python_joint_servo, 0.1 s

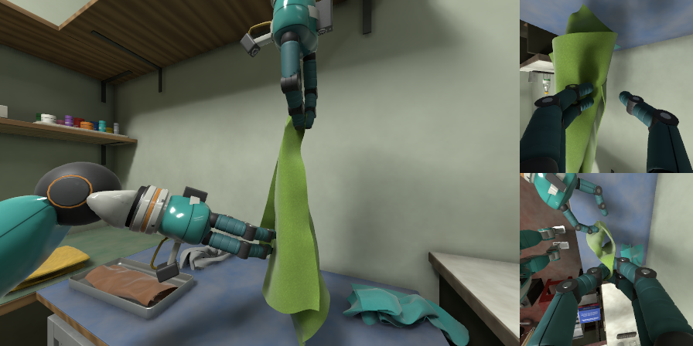R joints 126 21 -74 64 106 -98 72, 451 103 1195, 17 0 -98, 98 0 17, 0, tips 0 -3 146, 12 5 148, -12 2 146. L joints 13 32 3 132 56 -62 -100, 462 173 1014, 72 -60 -34, 64 77 1, 36, tips 0 27 146, 12 -26 147, -12 -26 147. Torso joints 486. Base. Head 26 0. Camera 189 39 1116, 90 43 0, 43 -90 0
right.servo_j([2.191, 0.359, -1.299, 1.115, 1.858, -1.702, 1.255])
right.gripper.move(0.000)
right.move_thumb(0.000, -0.003, 0.146)
right.move_index(0.012, 0.005, 0.148)
right.move_middle(-0.012, 0.002, 0.146)
left.servo_j([0.231, 0.563, 0.059, 2.302, 0.974, -1.079, -1.741])
left.gripper.move(0.036)
left.move_thumb(0.000, 0.027, 0.146)
left.move_index(0.012, -0.026, 0.147)
left.move_middle(-0.012, -0.026, 0.147)
torso.move(0.486)
base.move(0.000, 0.000, 0.000)
head.move(0.449, 0.000)

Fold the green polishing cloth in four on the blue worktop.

right.move_thumb(0.000, 0.019, 0.132)
right.move_index(0.012, -0.014, 0.137)
right.move_middle(-0.012, -0.014, 0.138)
left.move_thumb(0.000, 0.028, 0.146)
